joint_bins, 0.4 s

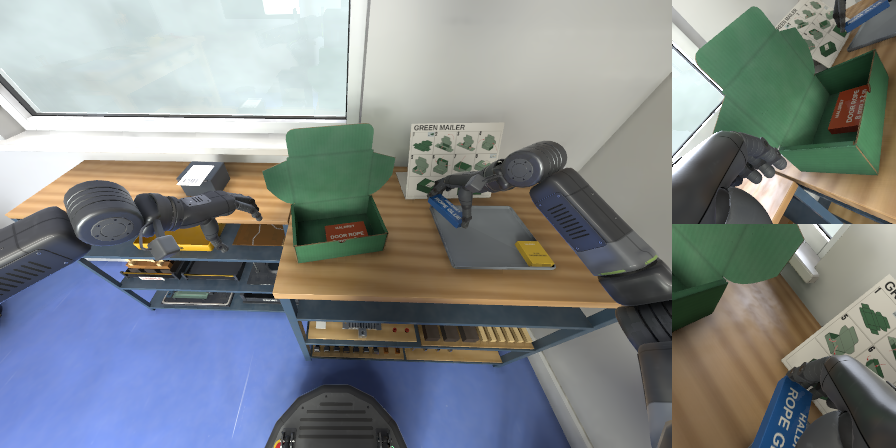R joints 59 52 -39 94 65 -74 5, 569 -301 100, 0 0 -100, 92 39 0, 96, tips 14 -17 121, 22 111 122, 4 109 125, -13 107 121, -28 100 105. L joints 62 74 -54 126 75 -47 12, 455 216 138, 20 -16 -97, -74 62 -26, 83, tips 15 3 124, 21 -95 125, 4 -96 125, -13 -97 122, -27 -97 106. Torso joints 233. Base. Head 0 42. Camera 124 0 519, 68 0 -74, 0 -100 0

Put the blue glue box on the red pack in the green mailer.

139 115 127 115 159 118 72 254 128 128 128 128 128 128 128 128 128 128 128 128 128 128 128 128 128 128 128 128 128 128 221 128 128 128 128 128 128 128 128 128 128 128 128 128 128 128 128 128 128 128 128 128
